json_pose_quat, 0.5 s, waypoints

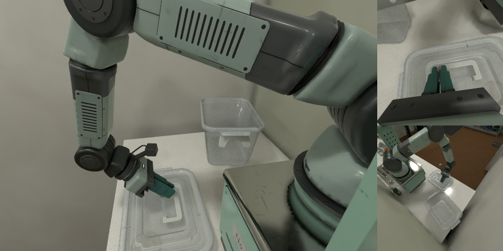R 260 215 43, 0 -71 -70, -100 0 -1, 10. Camera -160 239 469, 87 -17 -47, -19 -98 0
{"arm": {"position": [0.260, 0.215, 0.043], "rotation": [0.272, 0.650, -0.654, 0.274], "gripper": 0.010}}

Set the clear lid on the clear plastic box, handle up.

{"arm": {"position": [0.287, 0.203, 0.209], "rotation": [0.294, 0.639, -0.649, 0.290], "gripper": 0.000}}
